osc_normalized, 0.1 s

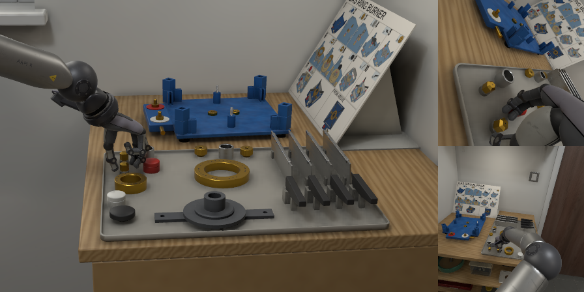R 581 -120 26, 0 0 -100, 81 58 0, 29, tips 13 19 104, 20 60 105, 5 60 105, -8 34 56. Base. Camera 721 -1391 549, 3 93 -36, 100 -2 2

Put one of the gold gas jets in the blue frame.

[0.002, 0.001, -0.004, 0.000, 0.000, 0.000, 0.46, -0.001, 0.034, -0.001, 0.000, -0.032, 0.005, 0.000, -0.033, 0.000, 0.000, 0.000, 0.000, 0.000, 0.000, 0.000]
